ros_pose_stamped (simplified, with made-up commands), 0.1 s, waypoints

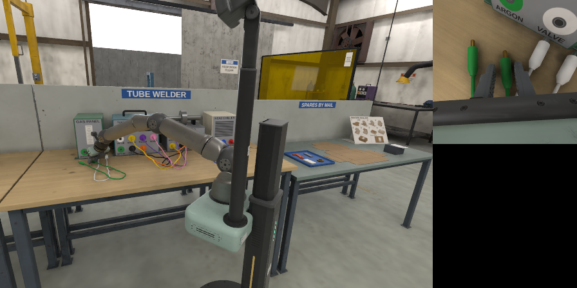R 889 71 16, 65 0 -76, -1 -100 0, 28. Base. Camera -348 832 530, 46 -84 -28, -87 -49 5
pose: {position: {x: 0.8886, y: 0.0708, z: 0.0156}, orientation: {x: 0.939, y: -0.002, z: 0.344, w: 0.001}}
gripper: {position: 0.0279}
base: {forward: 0.0000, left: 0.0000, turn_left: 0.000}

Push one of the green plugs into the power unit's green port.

pose: {position: {x: 0.8886, y: 0.0708, z: 0.0146}, orientation: {x: 0.940, y: -0.006, z: 0.341, w: 0.004}}
gripper: {position: 0.0000}
base: {forward: -0.0001, left: 0.0001, turn_left: 0.000}
